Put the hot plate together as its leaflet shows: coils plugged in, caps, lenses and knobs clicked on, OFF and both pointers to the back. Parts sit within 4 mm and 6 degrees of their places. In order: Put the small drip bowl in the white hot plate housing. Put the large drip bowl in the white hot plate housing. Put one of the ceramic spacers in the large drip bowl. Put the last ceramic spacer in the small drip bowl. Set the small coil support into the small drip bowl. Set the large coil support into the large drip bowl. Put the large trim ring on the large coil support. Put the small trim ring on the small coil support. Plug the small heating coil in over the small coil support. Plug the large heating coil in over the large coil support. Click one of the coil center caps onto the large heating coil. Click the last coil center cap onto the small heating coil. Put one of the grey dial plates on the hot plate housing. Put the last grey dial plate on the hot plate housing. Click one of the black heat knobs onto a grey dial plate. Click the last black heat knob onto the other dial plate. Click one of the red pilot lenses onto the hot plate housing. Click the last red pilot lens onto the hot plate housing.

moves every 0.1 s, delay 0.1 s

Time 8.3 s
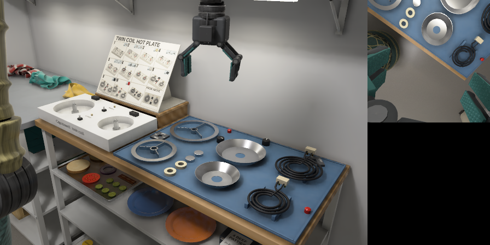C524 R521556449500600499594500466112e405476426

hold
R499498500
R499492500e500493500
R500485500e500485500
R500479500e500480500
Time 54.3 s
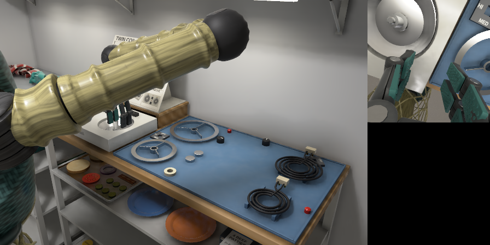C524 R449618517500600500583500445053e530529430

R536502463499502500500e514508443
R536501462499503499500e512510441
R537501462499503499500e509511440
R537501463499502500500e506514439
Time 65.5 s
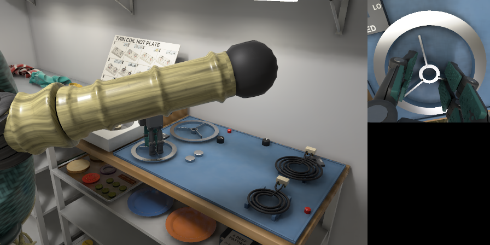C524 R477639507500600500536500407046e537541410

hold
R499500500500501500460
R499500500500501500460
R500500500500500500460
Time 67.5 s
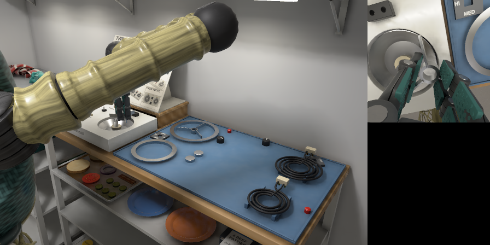C524 R442617538500600499535499406029e519525455

R484510514e490505521
R494514505e497508510
R500510501
R501503500
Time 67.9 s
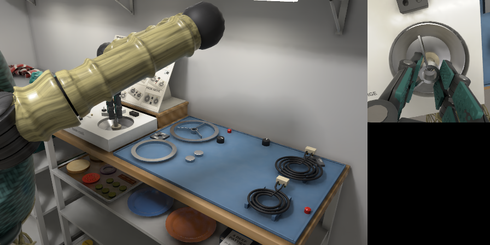C524 R436622543500600500535500406029e516527462

hold
hold
R500502499
R500505499
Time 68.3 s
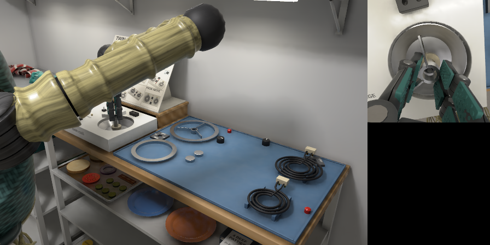C524 R436622543500600500535500406029e516527462

R499505500500501500500
R499504500
hold
hold
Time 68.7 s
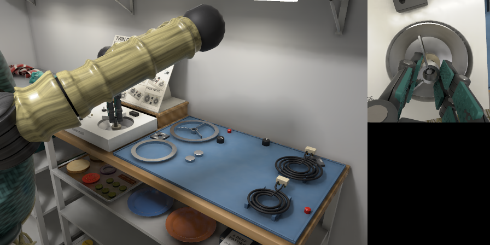C524 R436625543500600500534500406029e516528462

hold
R500505500
R500511500
R499511500e500507504
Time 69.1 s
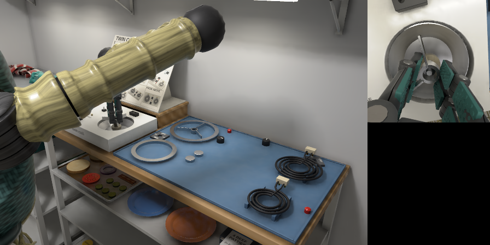C524 R436626543500600500534500406029e516529463

R500507500e501507502
R500503500
hold
hold
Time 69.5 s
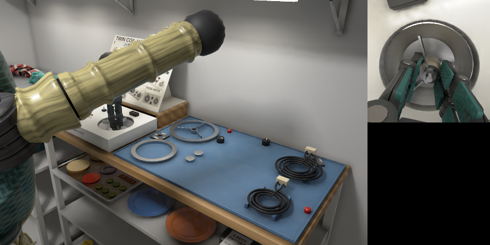C524 R436629543500600500534500406029e516531463

R500500500500500500515
R500500500500500500509
hold
hold
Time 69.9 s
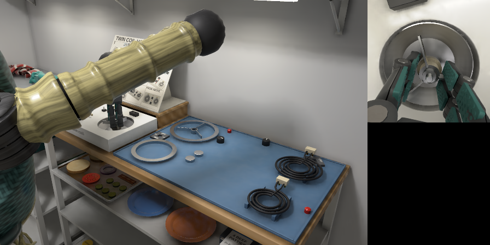C524 R436629543500600500534500406038e516531463

R499495500
R500485500
R505474500e502489490
R514467501e505487483
